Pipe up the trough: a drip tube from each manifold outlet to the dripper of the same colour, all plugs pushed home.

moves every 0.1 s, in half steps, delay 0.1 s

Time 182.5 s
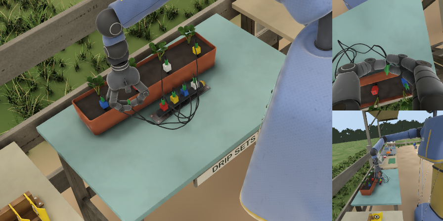C547 R435855583503600493403501476003t500485658i515506660m485514661e525735633

R506462525467576502500
R509466529466576506500e619540544
R510472530466574513500e633544542
R511478534466574519500e653552538
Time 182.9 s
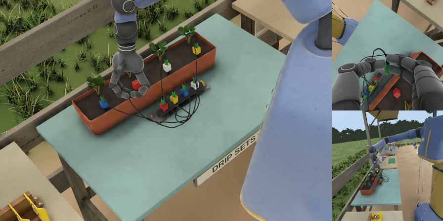C547 R436848589490595470408502538003t500485658i515506660m485514661e544742641

R513482536468574525500e665556530
R515486539470576531500
R514490538473574534500
R513496536479572538500
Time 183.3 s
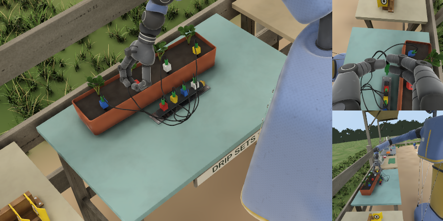C547 R437845597456582465440502580003t500485658i515506660m485514661e576752648

R511498534484570541500e647552487
R511500534486566542500e626548481
R510502532491564543500e602552476
R512506530496562541500e575562472
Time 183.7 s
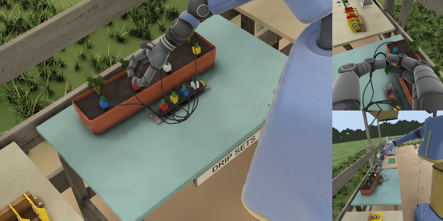C547 R438844604427566482478503598002t500485658i515506660m485514661e605763646

R510506526502558539500e549570470
R508506525505552536500e525578467
R507508523506550534500e503588463
R507512523510548530500
